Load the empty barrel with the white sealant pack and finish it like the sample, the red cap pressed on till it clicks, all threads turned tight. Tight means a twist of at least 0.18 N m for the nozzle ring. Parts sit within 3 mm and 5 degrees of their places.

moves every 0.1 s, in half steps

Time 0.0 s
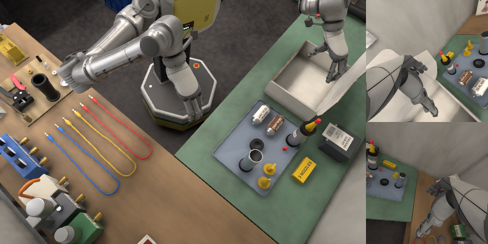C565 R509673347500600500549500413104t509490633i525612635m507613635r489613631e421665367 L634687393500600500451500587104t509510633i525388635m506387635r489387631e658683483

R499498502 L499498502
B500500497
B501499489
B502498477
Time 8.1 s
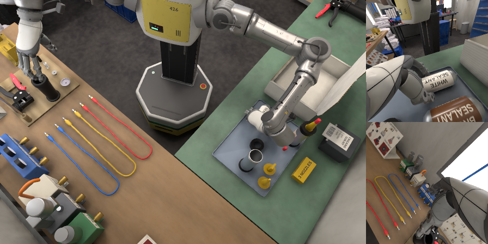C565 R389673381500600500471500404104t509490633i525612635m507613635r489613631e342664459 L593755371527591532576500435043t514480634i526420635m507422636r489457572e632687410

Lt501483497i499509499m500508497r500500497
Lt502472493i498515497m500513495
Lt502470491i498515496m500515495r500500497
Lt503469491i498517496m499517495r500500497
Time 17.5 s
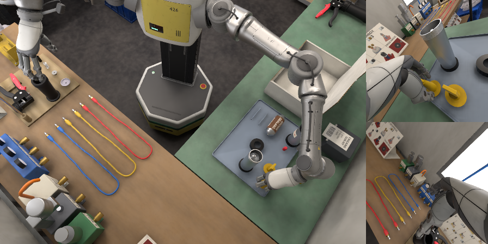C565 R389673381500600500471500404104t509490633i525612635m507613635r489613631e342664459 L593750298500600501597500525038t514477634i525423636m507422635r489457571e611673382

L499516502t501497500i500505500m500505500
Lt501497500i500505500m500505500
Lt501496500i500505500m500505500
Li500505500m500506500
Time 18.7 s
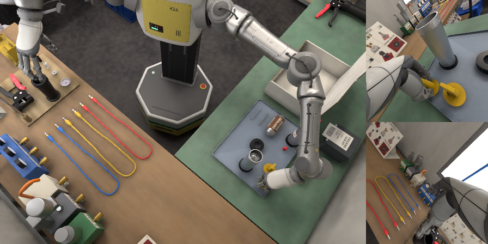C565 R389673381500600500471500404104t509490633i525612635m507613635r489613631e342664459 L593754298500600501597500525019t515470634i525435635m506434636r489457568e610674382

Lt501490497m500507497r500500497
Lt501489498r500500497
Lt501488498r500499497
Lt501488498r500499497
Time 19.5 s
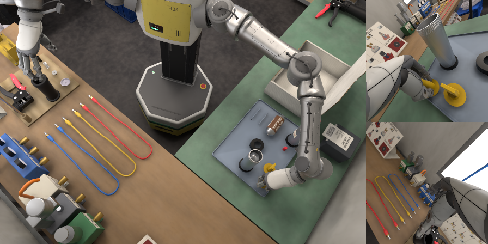C565 R389673381500600500471500404104t509490633i525612635m507613635r489613631e342664459 L593752298500600501597500525019t515470634i525436635m507435635r489455561e611673382

L497414505498480499500t501486496i499506498m500507497r499498499
L496402507500462500500t501486496
L493398508500448500500t501486496i499507498m500508497e533434555
L491402511499440502500t501485496
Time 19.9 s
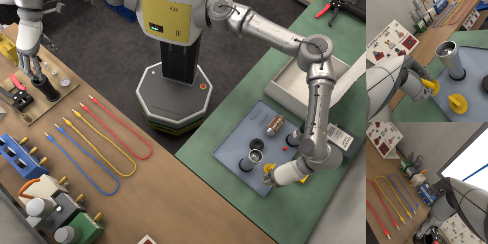C565 R389673381500600500471500404104t509490633i525612635m507613635r489613631e342664459 L592733299501600501588499548018t515470634i526436635m507435635r489453560e617661392

L487404516499438502500t500485496
L481410522500438500500t500485496
L473422528498442499500t500485496
L465438538498444499500t500485496
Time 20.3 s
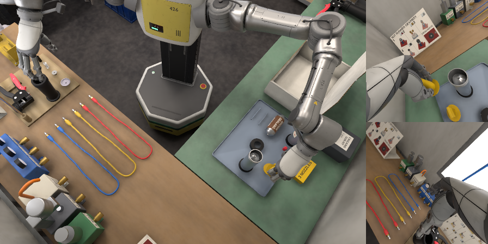C565 R389673381500600500471500404104t509490633i525612635m507613635r489613631e342664459 L588715302501600501559499580018t515470634i526436635m507435635r488453560e624652406

L453462552499446502500t500485496
L445482561499450502500t500485496
L447496558499466502500t500485496
L459504546499482502500t500485496
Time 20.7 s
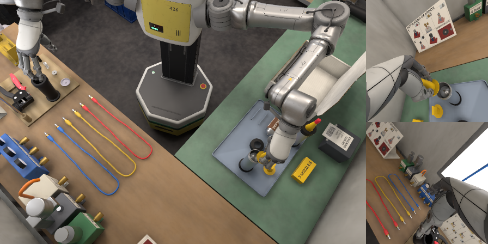C565 R389673381500600500471500404104t509490633i525612635m507613635r489613631e342664459 L578710313500600500530500595018t515470634i526436635m507435635r488453560e629652415

L476506526t500485496
Lt500485496
Lt500485496i499506498
Lt500485496
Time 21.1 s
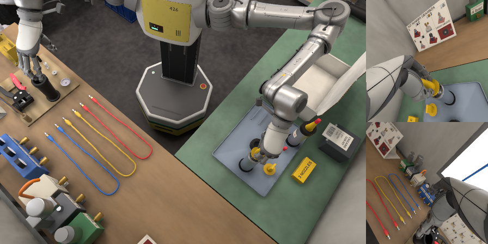C565 R389673381500600500471500404104t509490633i525612635m507613635r489613631e342664459 L575711316500600500527500596018t515470634i526436635m507435635r488453560e629652417

Lt500485496
L501504503502498501500t500486496
L502512501503498499500t500486496
L502518501503500499500t500485496
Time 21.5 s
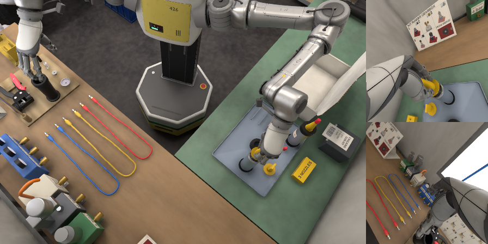C565 R389673381500600500471500404104t509490633i525612635m507613635r489613631e342664459 L575712316500600501526500596018t515470634i526436635m507435635r488453560e629652416

L502520501t500485496
L499518502t500485496
L499514502t500485496
L499510502500500500500t500485496
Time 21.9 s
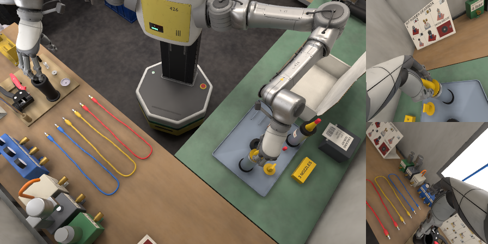C565 R389673381500600500471500404104t509490633i525612635m507613635r489613631e342664459 L575717316500600501527499596018t515470634i526436635m507435635r488453560e629652415

L501508503t500486496
L501504503t500486496
Lt500485496
Lt500485496
Lt500485496
Lt500489498i499505499m499506498
Lt500496499i500502499m500502499
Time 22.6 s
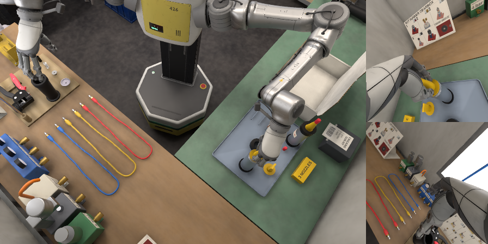C565 R389673381500600500471500404104t509490633i525612635m507613635r489613631e342664459 L576718316500600502527499596018t515470634i526436635m507435635r488453560e629653415

L499498502t500501500i500499500m500499500
L499496502
L499490502i500499500m500499500
L501470503t500501500i500499500m500499500
